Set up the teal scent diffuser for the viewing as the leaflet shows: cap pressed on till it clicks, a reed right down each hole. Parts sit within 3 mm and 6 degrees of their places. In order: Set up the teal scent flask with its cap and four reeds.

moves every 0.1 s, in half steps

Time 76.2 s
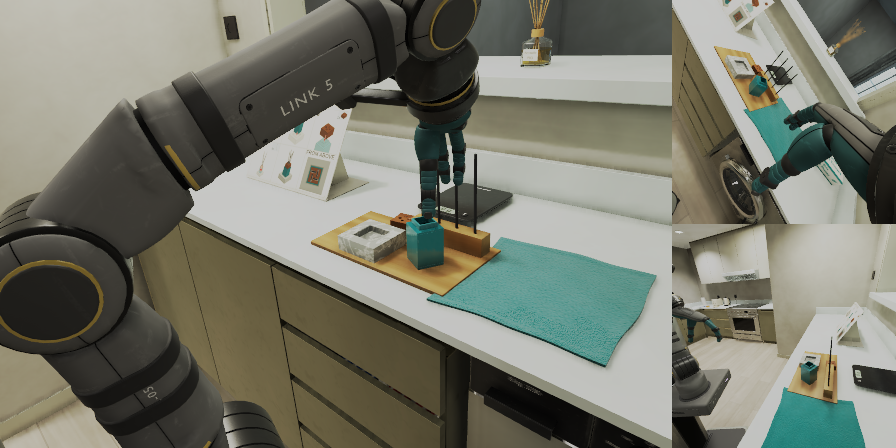C525 R527549367500600500541500591081t513490603i518589604m503590605e454536316

R501500502
R503494501
R503482501e500482500
R503462501e500464500
R501446502e501448502
R501436502e504444503
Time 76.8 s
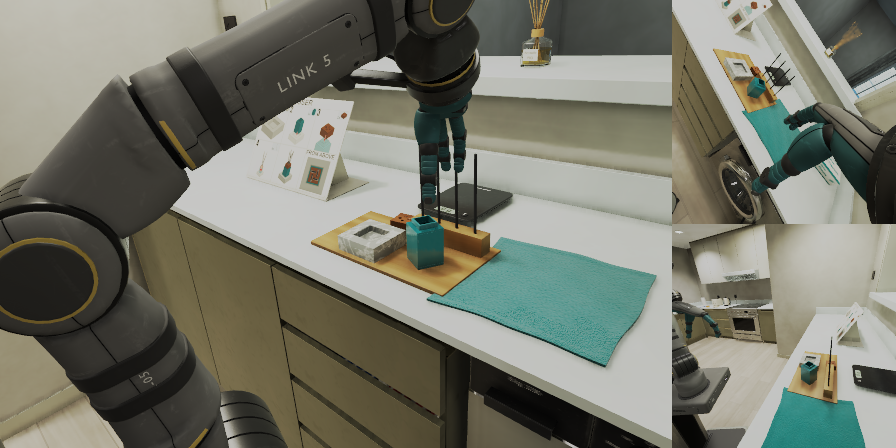C525 R527543367500600500541500591081t513490603i518589604m503590605e454531316

R501438502e503446501
R503444501e503446501
R503456501e497448499
R503472501e495460498
hold
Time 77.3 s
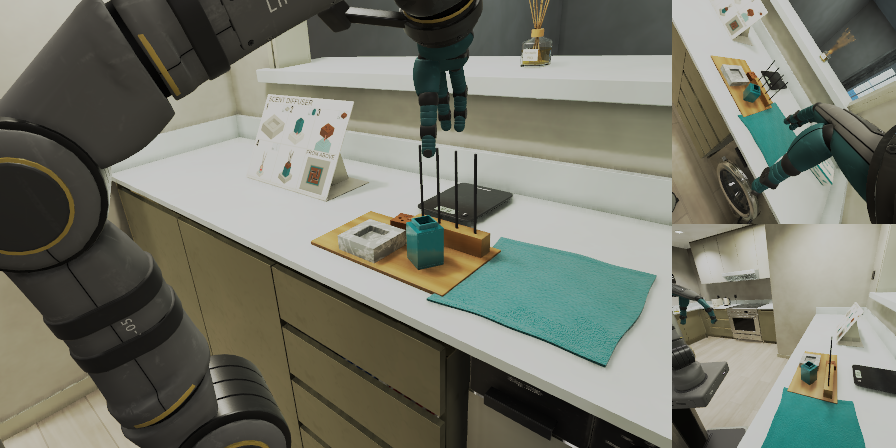C525 R527532367500600500541500591081t513490603i518589604m503590605e454520316

hold
hold
hold
B503504497
B509511490
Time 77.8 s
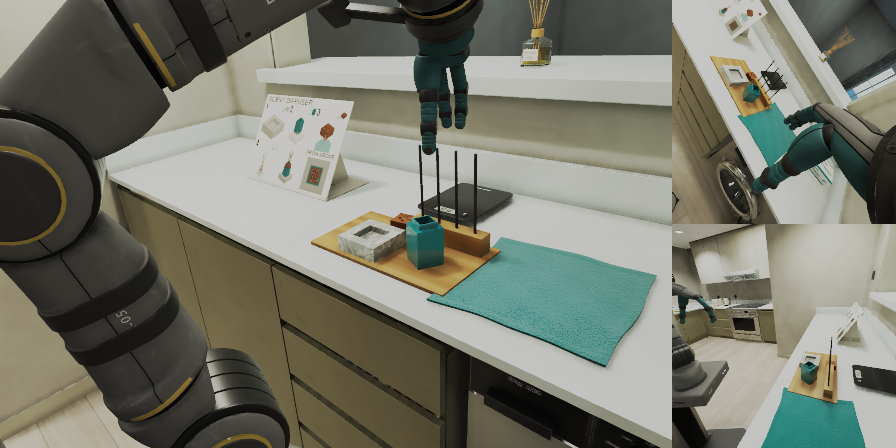C525 R527532367500600500542500591081t513490603i518589604m503590605e454519316

B518520481
B526529473
B533536466
B538542460
B543547456
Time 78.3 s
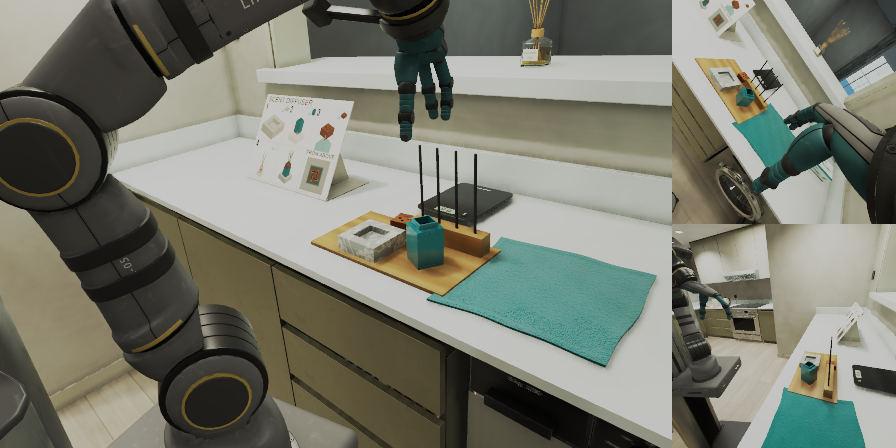C525 R525532382500600500552500586081t513490603i518589604m503590605e447519337

B546550453
B547551452
B546550453
B543547455
B539543459
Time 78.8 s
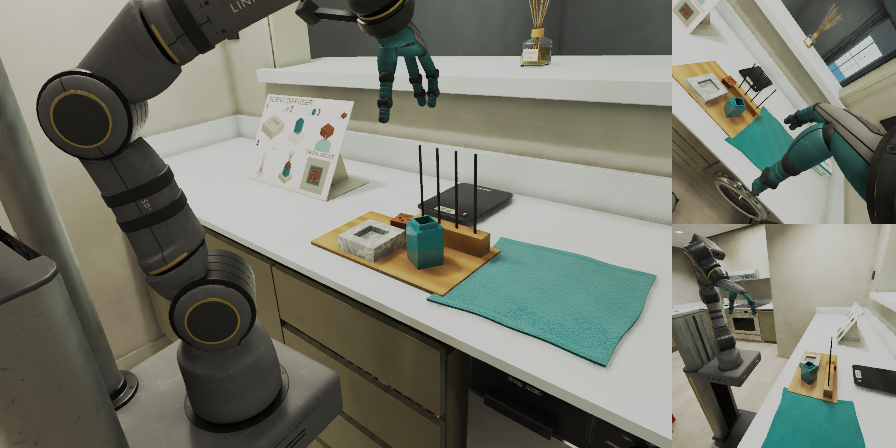C525 R523532403500600500565500576081t513490603i518589604m503590605e439519371

B534537464
B527530472
B519522480
B511513488
hold
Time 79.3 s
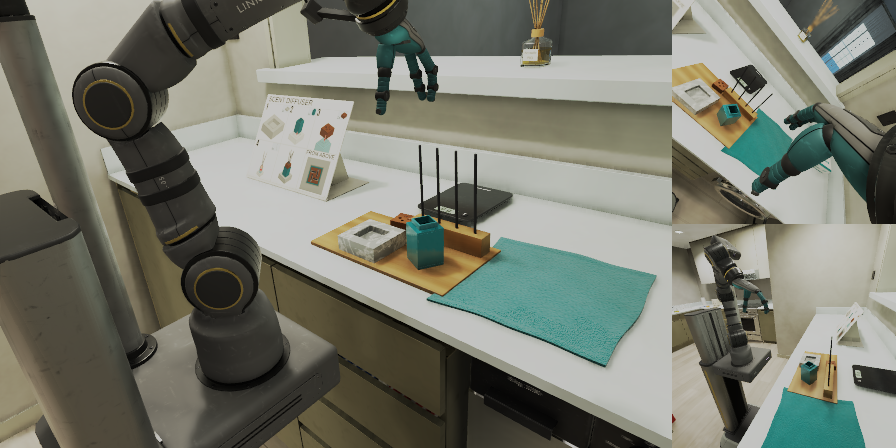C525 R524532413500600500571500570081t513490603i518589604m503590605e438519391

hold
hold
hold
hold
hold
hold
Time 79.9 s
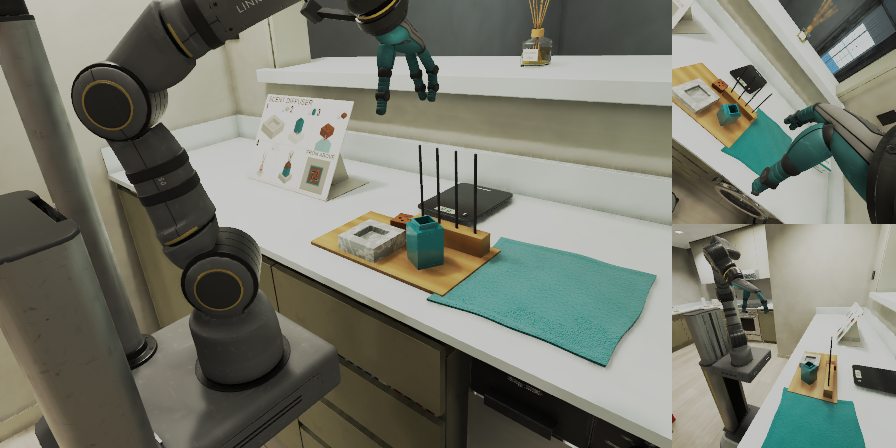C525 R524532413500600500571500570081t513490603i518589604m503590605e437519391

R508518519500502500500t500505501i500495501m500495500
R513540541500506500500
R520564568500512500500t500504501i500495501m500495500
R525578586500516500500t500505500i500496500m500495500
R528586596500520500500t500504501i500498500m500499500
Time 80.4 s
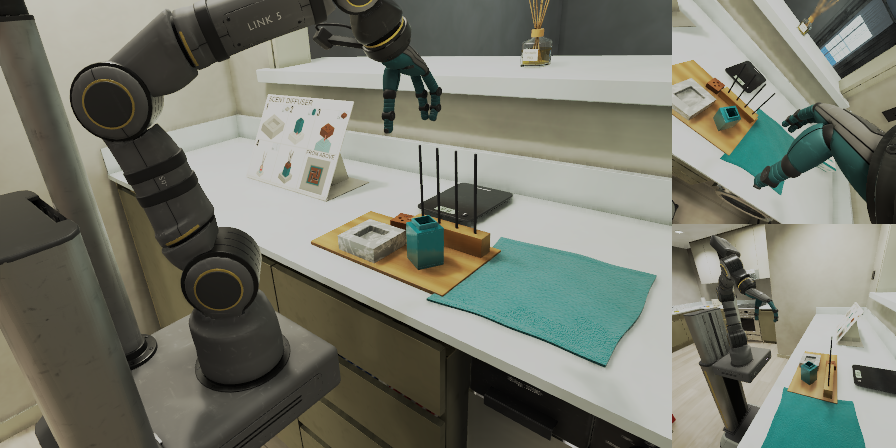C525 R527542424500600500576500565074t513496605i518582606m503583605e436519392

R530590599500522500500t500513501i500493501m500497500
R529590602500524500500t500503500i500499500m500499500
R529592602502526499500t500512501i500492501m500495500
R528594600502528499500t500495499i500502499m500499500
R528596596502528499500
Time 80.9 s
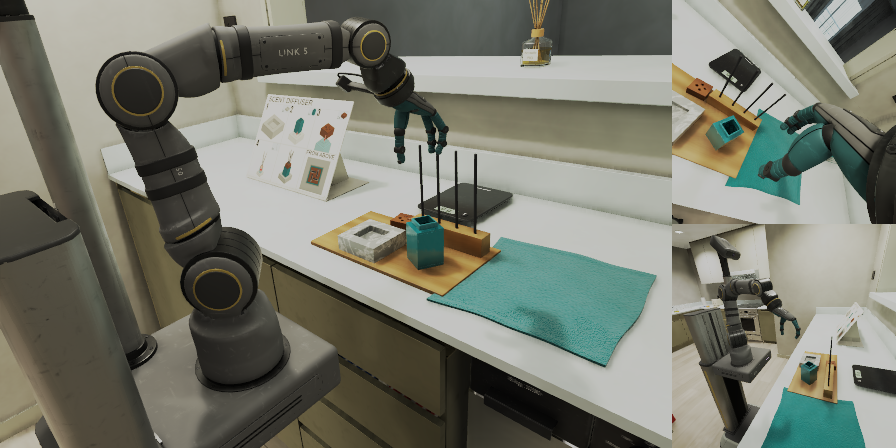C525 R533562445500600499587501550062t513504605i518577606m503580605e441518395

R528600591502528499500
R526604588502528499500
R523612578502528499500
R519614569502526499500
R514606552502520499500
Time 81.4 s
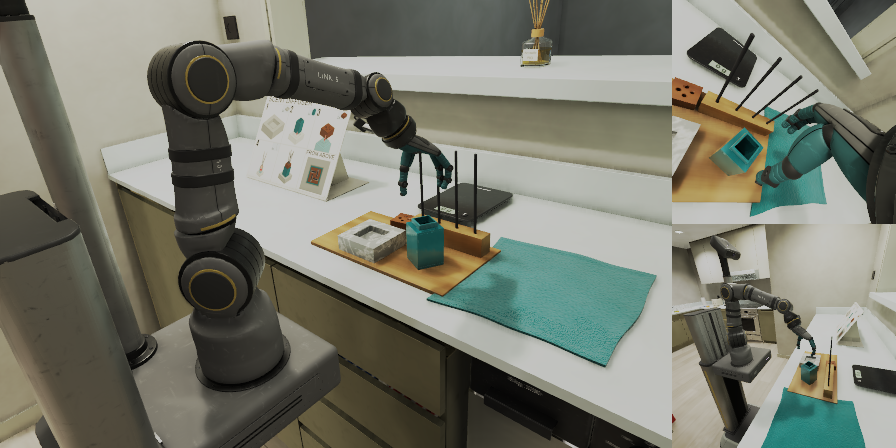C525 R538585462499600499595501531070t513498604i518580605m503581605e457517399

R510592536502514499500
R506568520502510499500
R502546508
R501522502
hold
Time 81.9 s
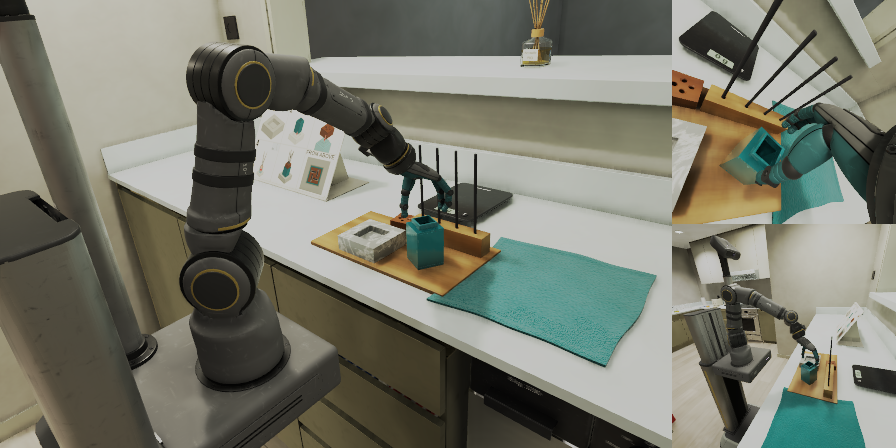C525 R538597465500600500597500526070t513498604i518580605m503581605e469518400

hold
hold
hold
hold
R504500500
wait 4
R499522498
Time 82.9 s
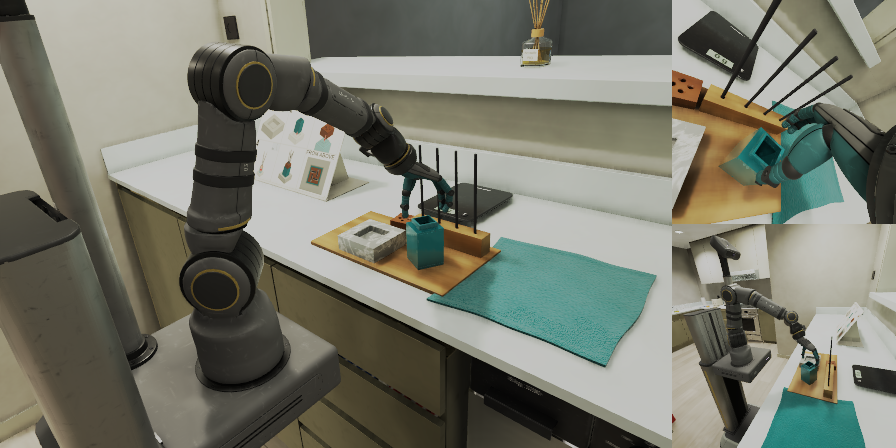C525 R539597465500600500597500526070t513498604i518580605m503581605e469518400

R499542498
R499560498
R502562499502502499500e538512503
R502552499
R502536499
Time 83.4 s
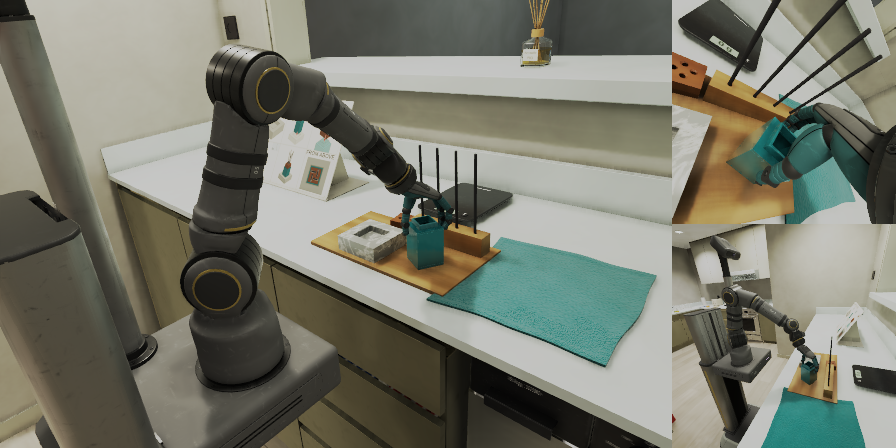C525 R539607465500600500597500525070t513498604i518580605m503581605e475520400

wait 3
R500500500
hold
hold
Rt500506500i500494500m500494500
Rt500511500m500489500
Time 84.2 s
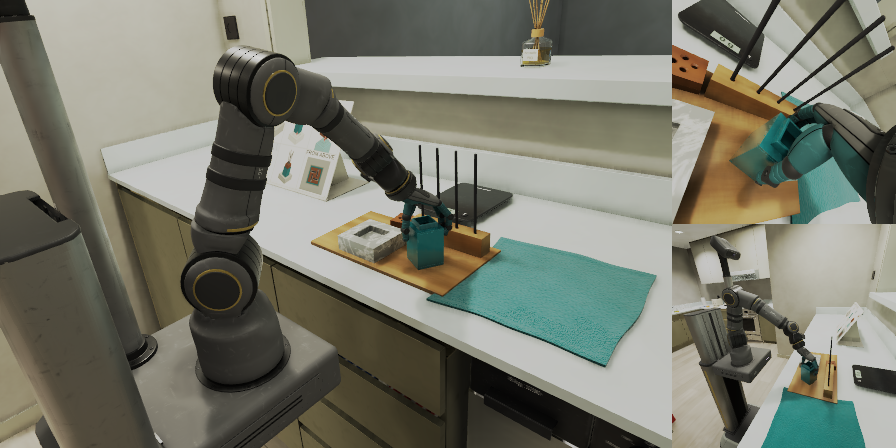C525 R539610465500600501597500525068t513499604i518580605m503580605e477521401

Rt500506500i500494500
Rt500505500i500494500m500495500
Rt500504500i500496500m500499500
Rt501516499i500490500m500496499
Rt501526497i500485499m500492499
Rt502528496i499483499m500491499
R500488500500498500500t502529495i499481498m500489498
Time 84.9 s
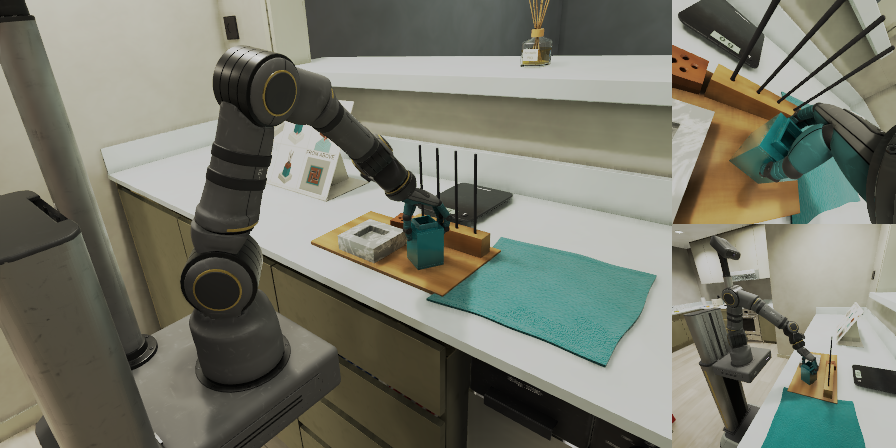C525 R539610465500600501597500525053t513507605i518572605m503573605e476521401

R498468501500496500500
R491448509500490500500m500489498
R475438520500482500500
R453438539500470500500
R430446555500462500500
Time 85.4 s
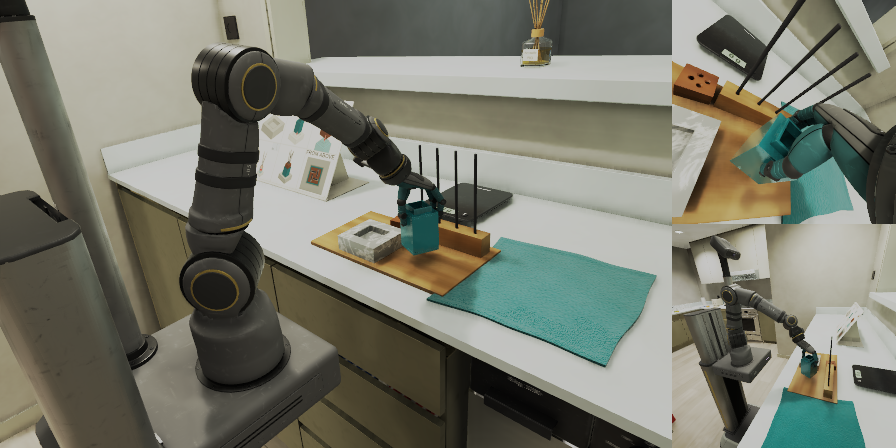C525 R535600468500600501594500534052t513507605i517572605m503572605e469518400

R416458567500458500500
R408472574500456500500
R413488571500456500500
R422500562500460500500
R443508546500468500500
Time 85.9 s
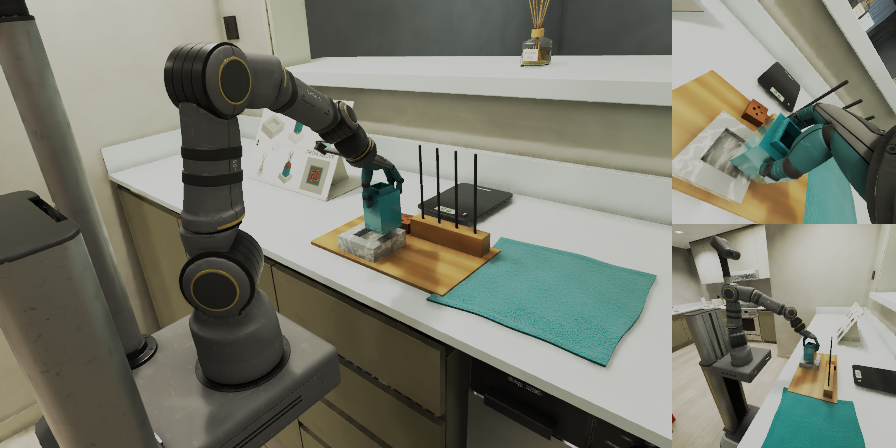C525 R517595482501600500579499561052t513507605i517572605m503572605e462517401

R465512528501476502500
R484512513501486502500
R496508505
Rt500528495
hold
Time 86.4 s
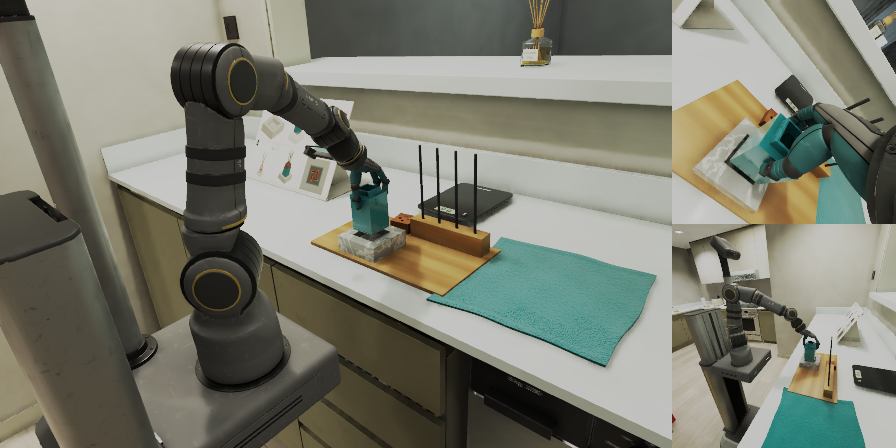C525 R512597486500600501572500570052t513507605i517572605m503572605e464518401

hold
hold
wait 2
R500504500501498502500
R501510502
R503512501502500504500
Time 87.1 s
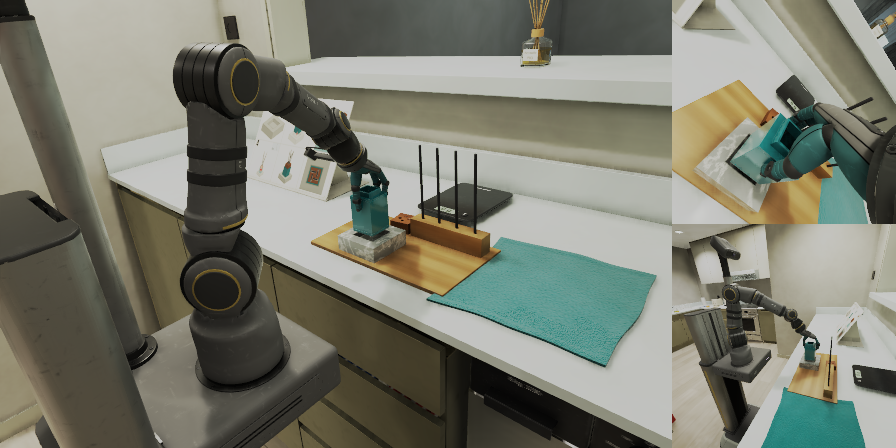C525 R512598486499600501571500570052t512507605i517572605m503572605e464518401

R503512501
R502512499
R500518500
R500520500
R502522499
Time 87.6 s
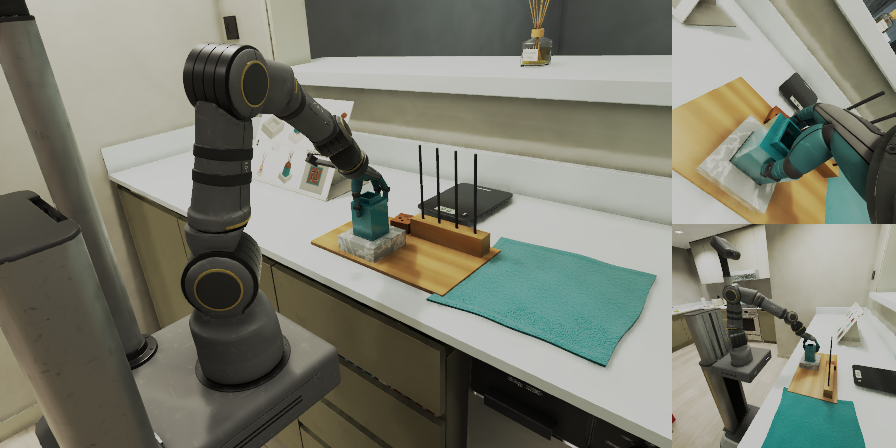C525 R512602486498600501572500570052t512507605i517572605m503572605e467518402

R502518499
R502514499
R500508500
hold
R502500499t503528495
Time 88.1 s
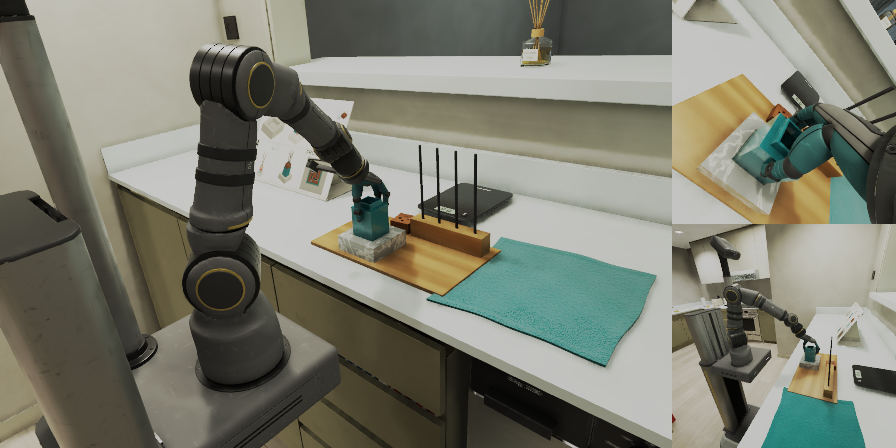C525 R512605486498600502572500570052t512507605i517572605m503572605e469519402

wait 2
Rt501514499i500491500m500494500
Rt499500500i499500500m500499500
Rt500499500i500501500m500501500
Rt500499500i500502500m500502500
Rt500499500i500502500m500502500
Rt500498500i500503500m500503500
Rt500494500i500505500m500505500
Rt501495500i500504500m500503500
Rt501497500
hold
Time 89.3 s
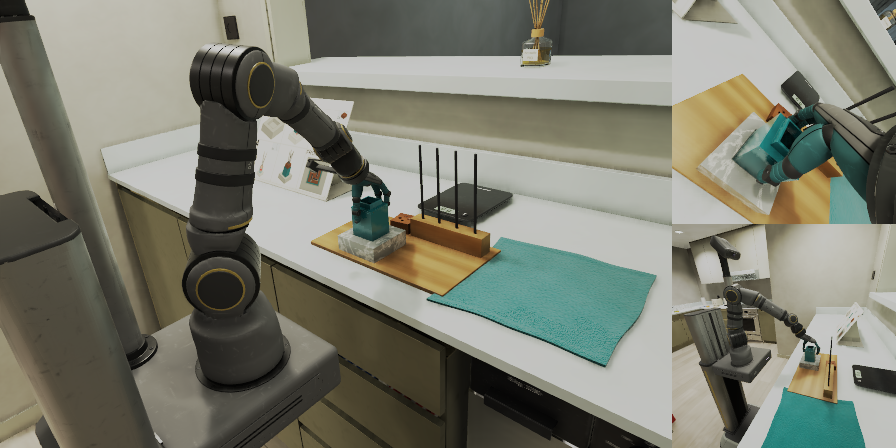C525 R512605486498600502572500570066t512500605i517579605m503578605e469519402

R502488499i501500500
R502466499
R504444500
R506432503500498500500
R514436513500496500500
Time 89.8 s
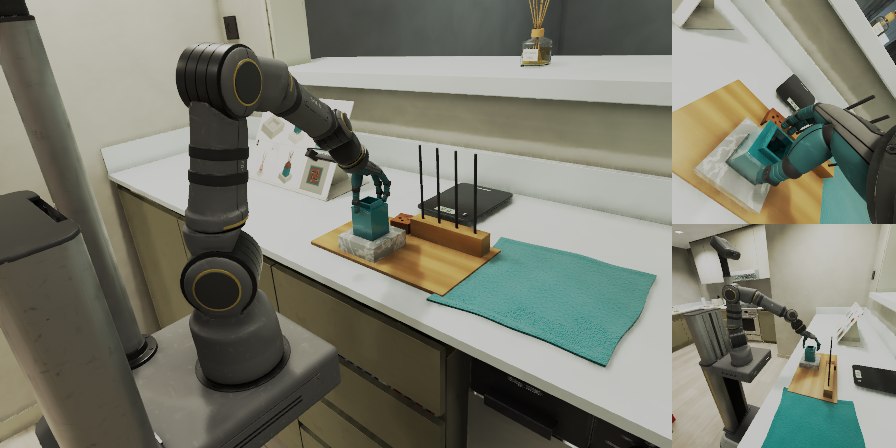C525 R512597486499600502572500570066t513500605i518579605m503578605e465518401

R525448525500494500500e531504495
R543466538500492500500
R559486552500490500500
R571512562500490500500
R575542569499490498500
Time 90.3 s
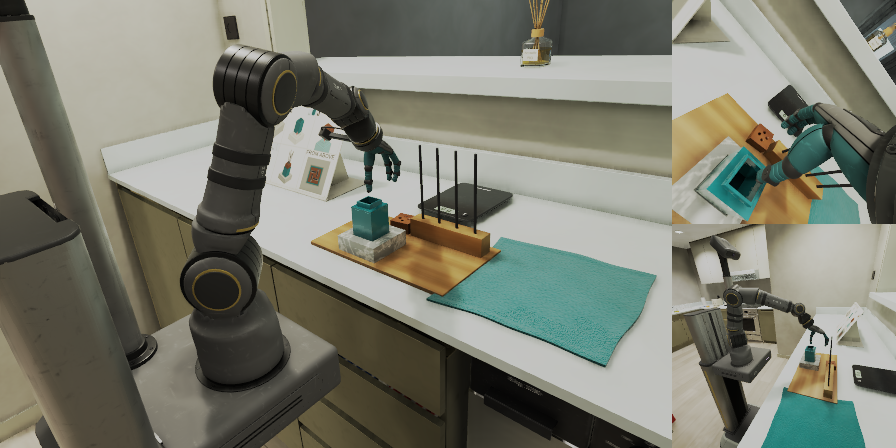C525 R521590494498600501567500574066t513500605i518579605m503578605e479522403

R570570564499490498500
R559592555499490498500
R543596538499492498500
R527588524501494497500
R514568513
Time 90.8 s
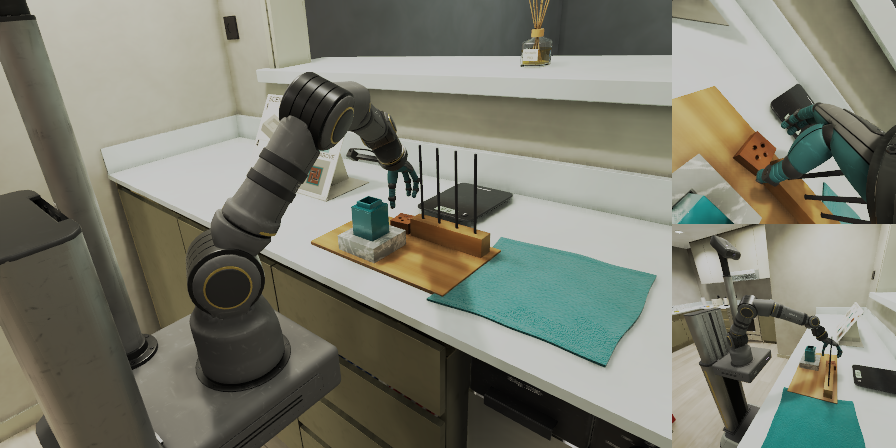C525 R533608505499600500562501578066t513500605i518579605m503578605e494533413

R505546504
R503526501
hold
hold
hold
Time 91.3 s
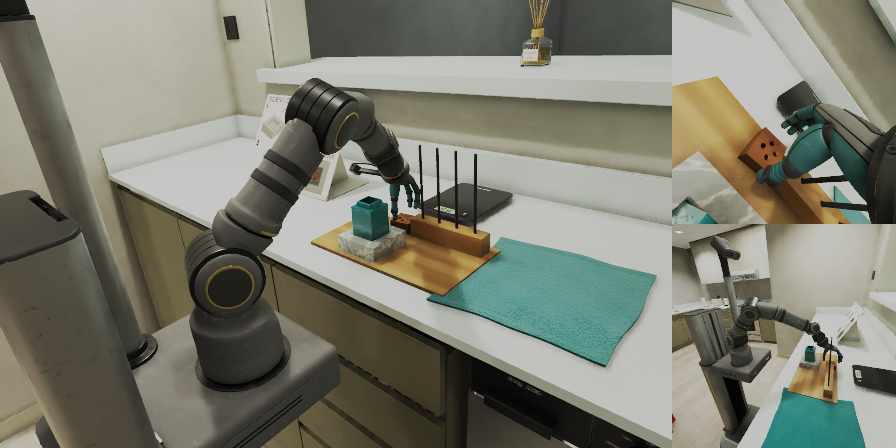C525 R533614506500600500562500579066t513500605i518579605m503578605e495535416

hold
R501520497
R501540497e507512510
R499546498e509514513
R500536500
R500520500
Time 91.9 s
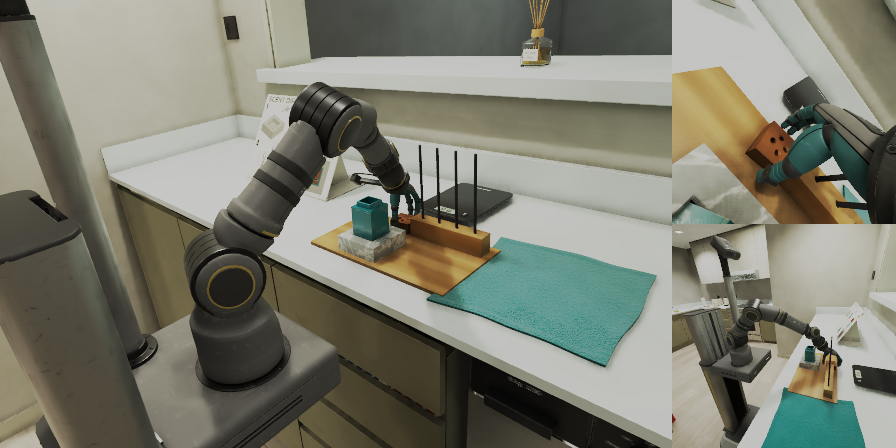C525 R533620506500600500562500578066t513500605i518579605m503578605e496537418

hold
hold
hold
Rt500502500i500498500m501497500
Rt500507500i500492500m501492500
Rt500511500i500488500m500488500
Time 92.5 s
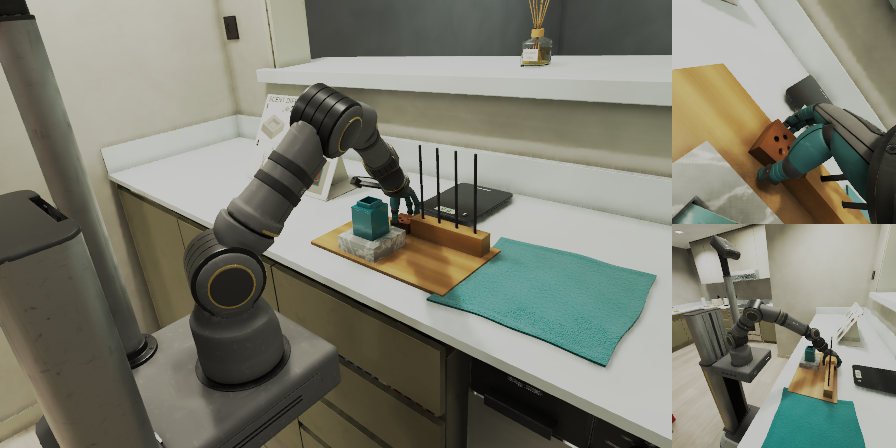C525 R533622506500600500562500578058t513504605i518574605m504574605e496537418

Rt500511500i500489500m500489500
Rt500509500i500496500m500495500
Rt500499500m500500499
Rt501515499i499490499m500495499
Rt502530493i499480496m500489497
R502496499t503541487i499473493m500485497
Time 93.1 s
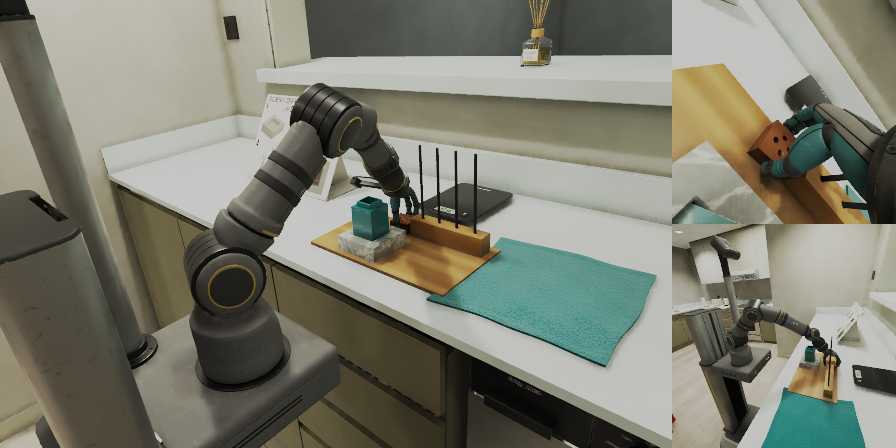C525 R533622506500600500562500578045t513510605i518567605m503567605e496537418

R500482500
R496462500t504541485i499471491m501483495
R480438504499502498500t503539487i499472492m501484496
R463420504500504500500t503533491i500477495m501486497
R447406503500506500500t501525495i501482497m500489498
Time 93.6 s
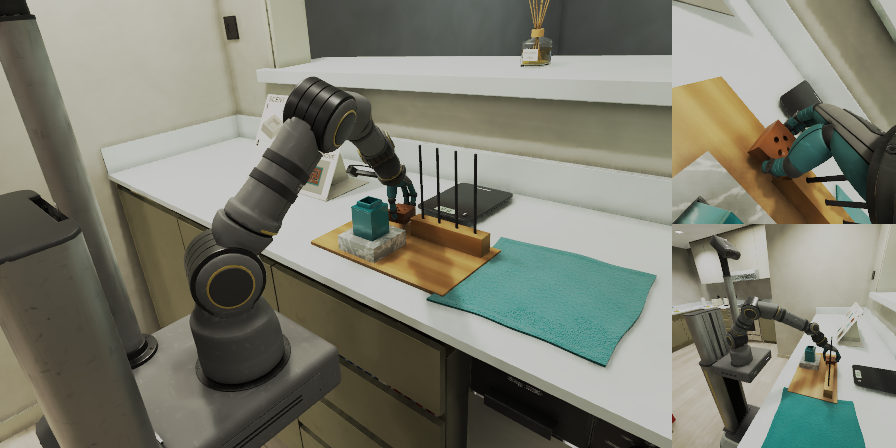C525 R530613506500600500563500578044t513511605i517567605m503567605e494534416

R438398499500506500500t501517497i501487498m500492499
R434396490500506500500t500513498i500490499m500494499
R433398477498506501500t500510499i500493499m500495499
R439410462498506501500
R448426449498506501500t501518497i499489498m500493498e428458450
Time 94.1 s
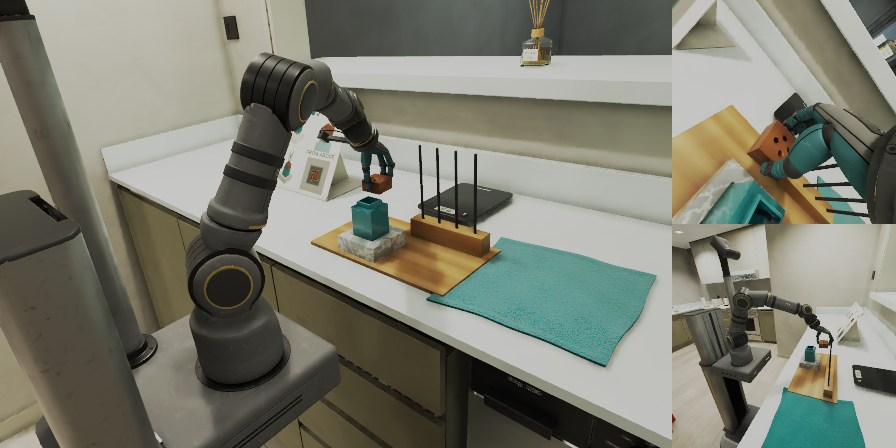C525 R517592503500600500566500575046t512508605i518566605m503567605e480524409

R462450437500508500500t502530493i499482496m500489497
R475474427498508501500t504542486i499474493m500485496
R488498427498506501500t504543485i499473492
R499514435498506501500t503541486m501484496
R506520452t503537489i499475494m501486497
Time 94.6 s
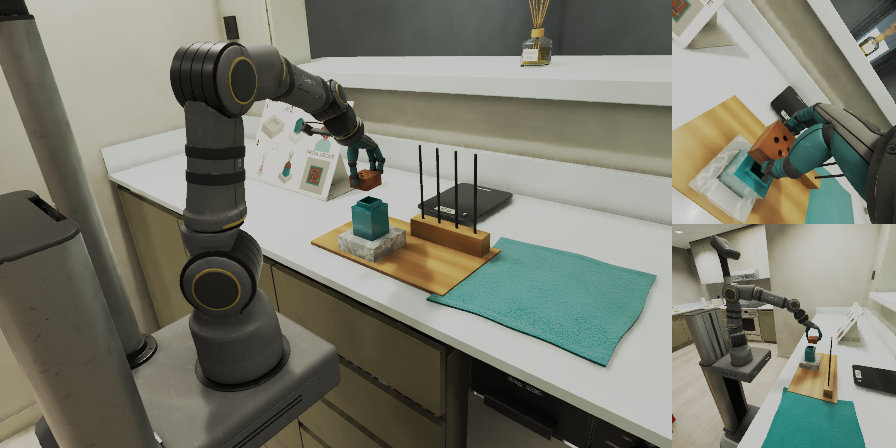C525 R511586489500600500570500572044t513510605i517566605m503566605e462517401

R507518471t502531492i500479495m501488497
R506510486t501523496i501485498m500491498
Rt500517497i501489498m500493498
Rt500513499i500491499m500494499
R502500499t500510499i500493499m500495499
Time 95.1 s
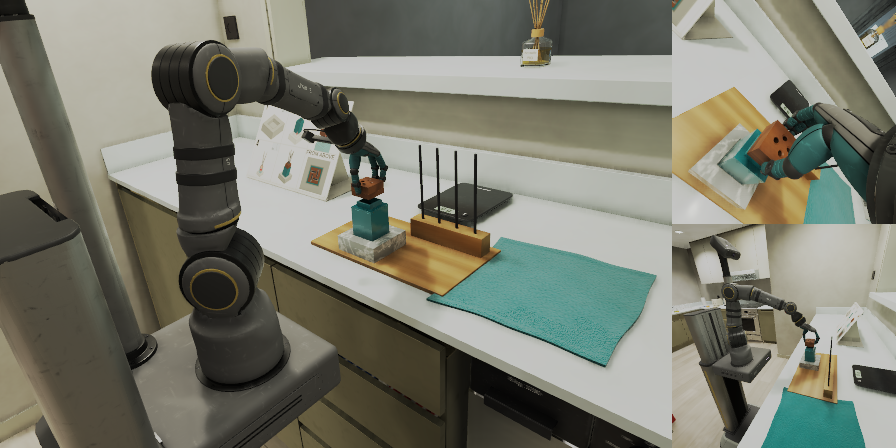C525 R512589486500600500571500571045t512508605i518566605m503566605e458517401

Rt500511499
Rt501520497i500489498m500493498
Rt502532493i499481496m500489497
Rt504543486i499473493m501485496
Ri499474492
Rt504541486i499474493
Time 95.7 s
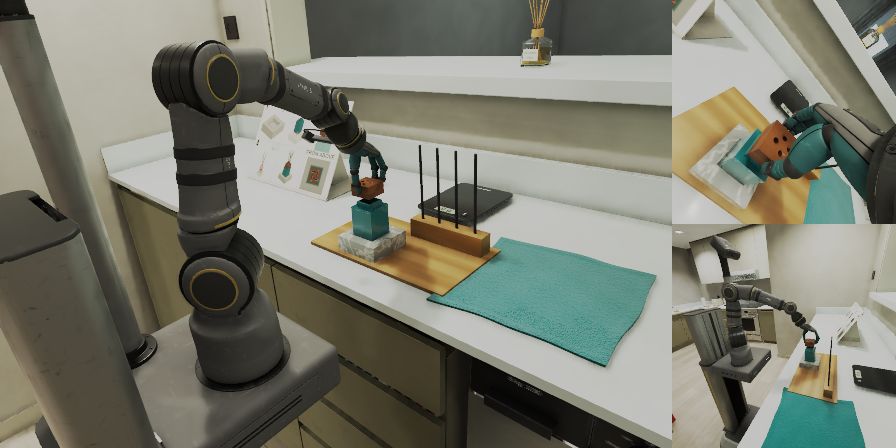C525 R512589486500600500571500571044t512509604i519565605m504566605e458517401

Rt504537489i499477494m500486497
Rt503531492i499481495m499488497
R502504499501502502500t502523496i499486497m499491498
R503510501t502515498i499491499m500493499
R504514503t501511499i499493499m500495499
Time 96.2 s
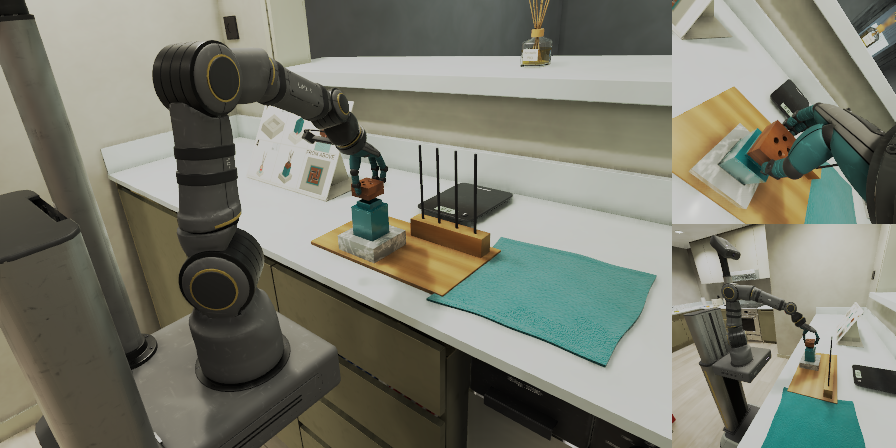C525 R512589486500600500571500570045t512509605i518566605m503566606e459517401

R504512503503500501500t501509499i499495499m500496499
R503514501503500501500t500510499i499494499
R503520501t501519498i500489499m500493499
R502526499t502531493i500481496m501489497
R503530501t504543485i499473492m501484495
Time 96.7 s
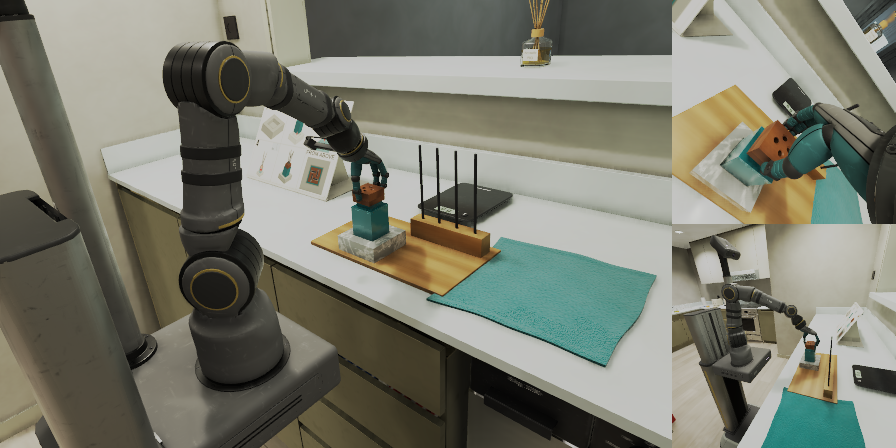C525 R512593486499600501571500570045t513509604i518566605m503566606e462517401

R500530500t504542486
R500528500t504540487i499474493m500485496
R502524499t503536489i500477494m500487497
Rt502531493i500480496m500488498
R502514499t502524496i500485497m500491498
